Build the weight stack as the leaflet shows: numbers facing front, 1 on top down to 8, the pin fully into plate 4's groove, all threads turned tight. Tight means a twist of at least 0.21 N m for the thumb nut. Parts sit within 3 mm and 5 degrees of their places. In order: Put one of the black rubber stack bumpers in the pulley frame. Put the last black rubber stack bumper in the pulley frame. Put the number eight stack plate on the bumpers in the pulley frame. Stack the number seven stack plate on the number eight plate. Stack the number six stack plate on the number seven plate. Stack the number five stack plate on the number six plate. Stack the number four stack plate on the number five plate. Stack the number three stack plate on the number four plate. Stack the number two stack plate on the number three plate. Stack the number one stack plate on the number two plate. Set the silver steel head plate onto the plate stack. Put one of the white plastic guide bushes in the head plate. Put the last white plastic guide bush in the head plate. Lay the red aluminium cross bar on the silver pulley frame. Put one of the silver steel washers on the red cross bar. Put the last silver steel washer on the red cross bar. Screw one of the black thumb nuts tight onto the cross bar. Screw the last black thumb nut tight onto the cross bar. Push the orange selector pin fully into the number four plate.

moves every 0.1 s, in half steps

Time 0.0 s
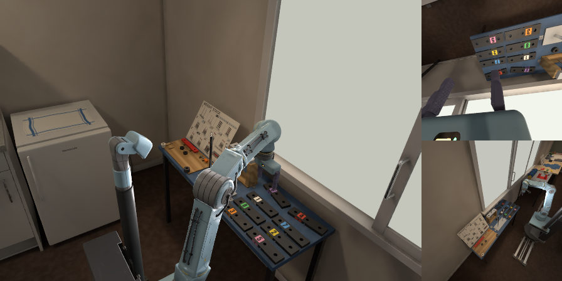C530 R554682490500600500445500583072e507645425

hold
hold
R500502500e499492498
Re497484499
Re497476497
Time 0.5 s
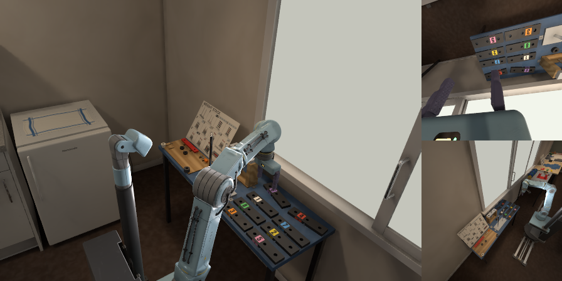C530 R554682490500600500445500583072e506643425

Re497472497
Re498466496
Re498462496
Re497460499
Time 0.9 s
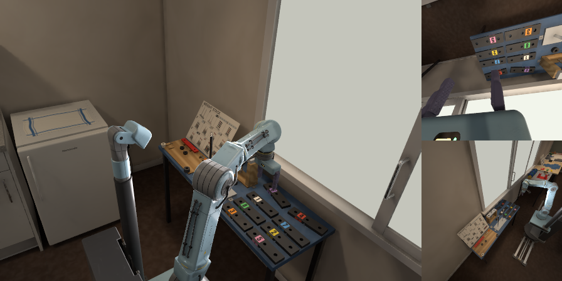C530 R554682490500600500445500583072e506636424

Re497460499
Re500460500
Re500460500
Re502462499
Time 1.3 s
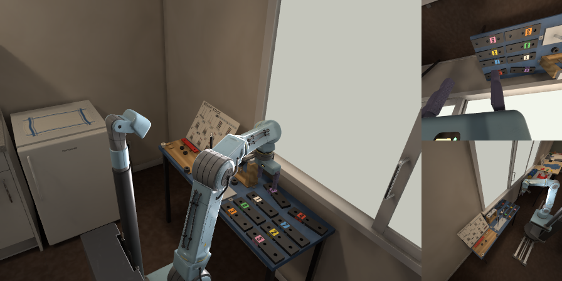C530 R554682490500600500445500583072e506627424

Re503466501
Re501470502
R500498500e501476502
Re500484500
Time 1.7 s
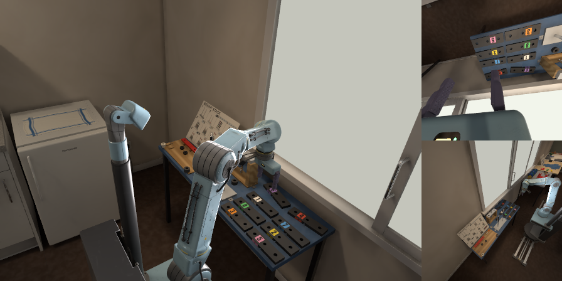C530 R554682490500600500445500583072e506621425

hold
hold
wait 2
B500502500
B500508500
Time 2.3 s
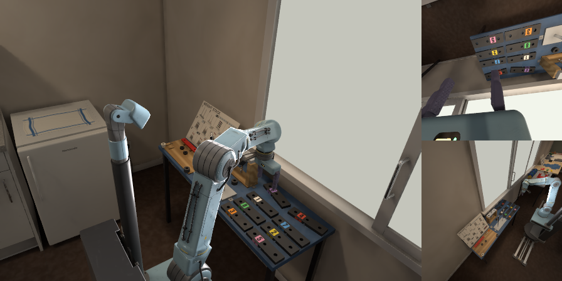C530 R554682490500600500445500583072e506620425

B500519500
B500530500
B500541500
R498500501 B500550500
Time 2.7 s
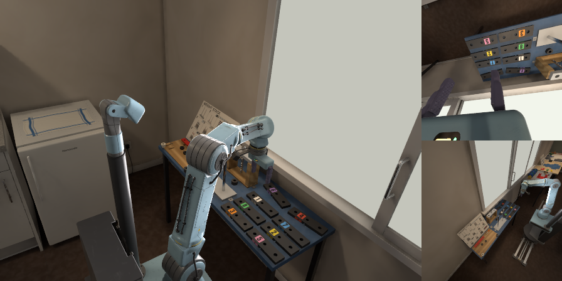C530 R548682500500600500445500583072e500620435

B500556500
B500561500
B500563499
B500564499
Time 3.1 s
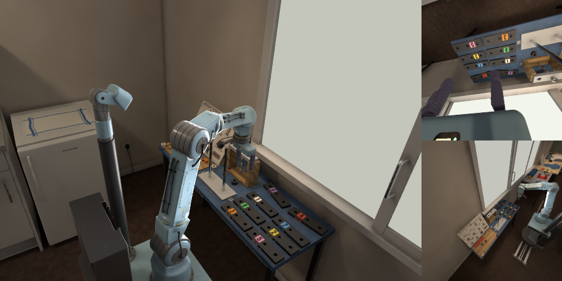C530 R534682521500600500445500583072e486620456

B500564500
B500559500
B500554500
B500548500
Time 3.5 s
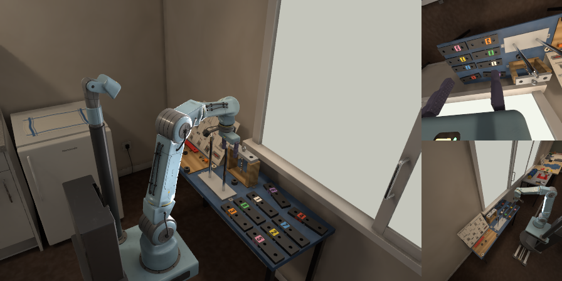C530 R521682541500600500445500583072e471620478

B500539500
B500529500
B500518500
hold
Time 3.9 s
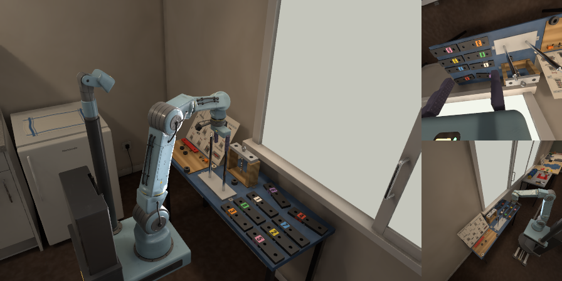C530 R512682555500600500445500583072e464620489

hold
hold
hold
hold
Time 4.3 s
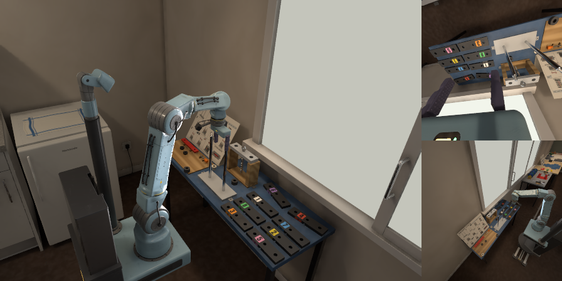C530 R512682554500600500445500584072e464620489

hold
R504504505499488503475
R509510511496476506500
R518516516492464508500
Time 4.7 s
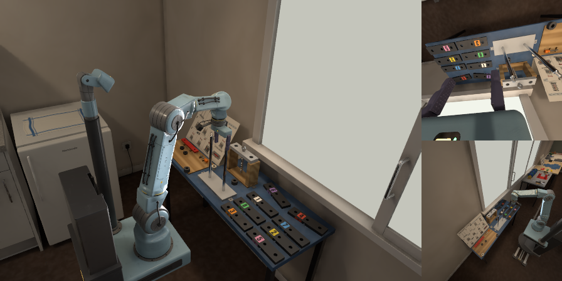C530 R513683556498600499438500578066e466621491

R519518520490454508500
R523520523489450509500
R523522523489448509500
R524522522488448507500
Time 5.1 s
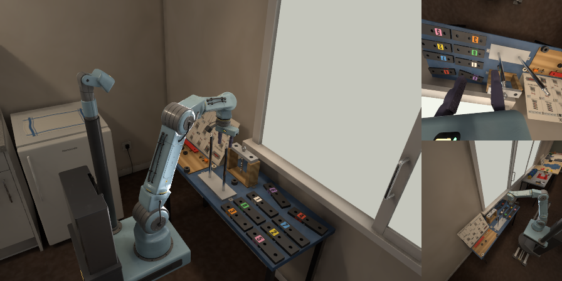C530 R518687560494599489414500551047e476625499

R524520520487448505500
R524520522485448506500
R524520522486448504500
R525520524486448502500
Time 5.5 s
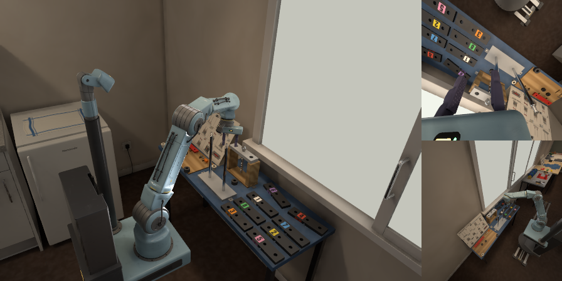C530 R523691565496597477401500514047e483631508

R523520525485446500500
R524520527485446500500
R524518527486448497500
R526518526487448495500
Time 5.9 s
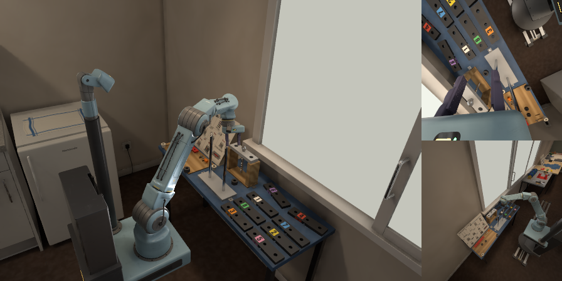C530 R529695571508594467403500474047e487636516

R524520527487448495500
R522520528486448493500
R522520532488446492500
R522518532490448491500
